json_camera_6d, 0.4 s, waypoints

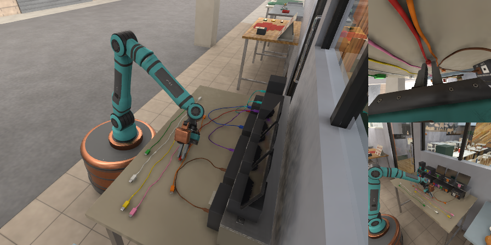R -15 162 1062, -32 94 -12, 91 26 -33, 11. Camera 783, 1 -80 -60
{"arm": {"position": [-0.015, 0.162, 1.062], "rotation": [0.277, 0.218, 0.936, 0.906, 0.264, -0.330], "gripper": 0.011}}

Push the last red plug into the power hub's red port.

{"arm": {"position": [-0.010, 0.137, 1.047], "rotation": [0.235, 0.212, 0.949, 0.931, 0.232, -0.282], "gripper": 0.000}}
